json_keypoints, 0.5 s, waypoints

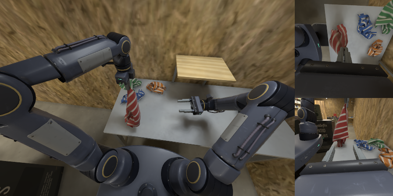R 420 -149 201, -11 99 -11, 99 12 10, 59. L 402 167 344, 0 0 -100, 100 -5 0, 2. Base. Head 8 52. Camera 47 10 728, 61 9 -79, 14 -99 0
{"right": {"points": [432.7, -268.0, 214.1, 380.7, -154.1, 197.0, 459.0, -144.8, 204.8]}, "left": {"points": [401.5, 166.3, 464.1, 412.7, 166.2, 344.1, 390.8, 167.2, 344.1]}, "base": [0.0, 0.0, 0.000], "head": [0.140, 0.907]}

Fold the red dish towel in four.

{"right": {"points": [420.3, -251.3, 199.0, 379.7, -131.6, 198.8, 459.0, -131.0, 199.0]}, "left": {"points": [427.1, 129.5, 524.1, 437.2, 129.7, 404.1, 417.2, 130.1, 404.1]}, "base": [0.0, 0.4, 0.000], "head": [0.138, 0.907]}
